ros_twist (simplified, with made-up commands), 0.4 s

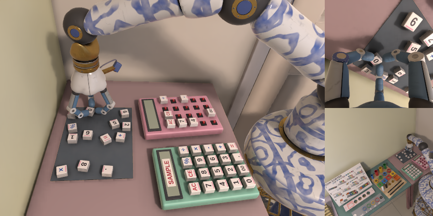R 649 -129 20, -1 0 -100, -16 99 0, 22, tips 0 -20 133, 15 8 131, -17 11 133. Base. Camera 561 385 505, -16 -73 -67, -99 11 11

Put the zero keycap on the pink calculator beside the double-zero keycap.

twist: {linear: {x: -0.074, y: 0.012, z: 0.099}, angular: {x: 0.00, y: -0.01, z: -0.64}}
gripper: {position: 0.007}
thumb: {thumb_x: 0.000, thumb_y: 0.000, thumb_z: 0.000}
index: {index_x: 0.000, index_y: 0.000, index_z: 0.000}
middle: {middle_x: 0.000, middle_y: 0.000, middle_z: 0.000}
cmd_vel: {linear: {x: 0.000, y: 0.000}, angular: {z: 0.000}}
